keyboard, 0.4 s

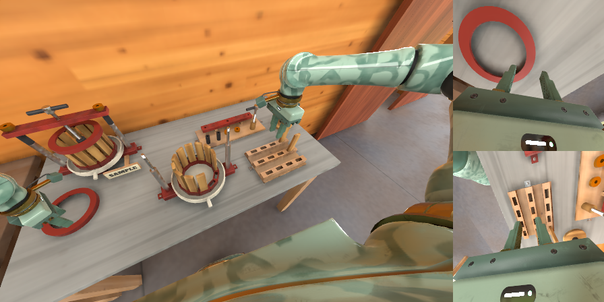R 179 383 397, -1 100 0, -42 0 91, 28. L -539 527 140, 0 100 -1, 81 0 -58, 50. Base. Camera 1389, 0 78 62, 100 0 0

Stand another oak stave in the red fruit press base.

R> d79 f15 w44
